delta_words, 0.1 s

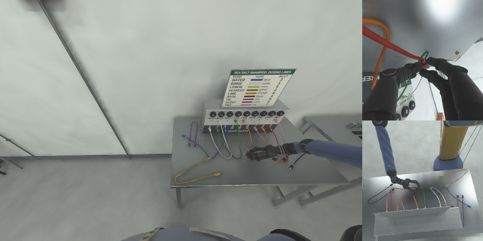R 527 829 506, -81 56 19, -42 -31 -86, 1, tips 0 -12 175, 15 20 179, -15 2 175. Base. Camera 1746, 0 68 73, 100 1 0

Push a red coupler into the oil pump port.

R up 1 away 1 tipaway 0 close 1t500509496i500486495m500500500 B500500500
